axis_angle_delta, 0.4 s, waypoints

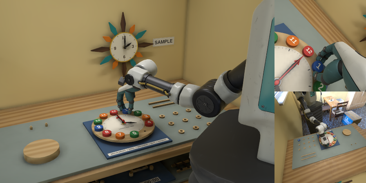R 625 -339 60, 0 1 -100, 96 -27 0, 29, tips 15 25 124, 24 69 125, 6 69 125, -10 43 56, -22 42 51. Base. Camera -48 577 590, 52 -77 -37, -83 -56 0

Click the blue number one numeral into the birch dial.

position: 0.0 0.0 0.0; gripper: 3.6; thumb: 0.0 -0.3 0.0; index: 0.0 0.4 0.0; middle: 0.0 0.4 0.0; ring: 0.0 -0.2 0.3; little: 0.0 -0.1 0.1
base: 0.0 0.0 0.0
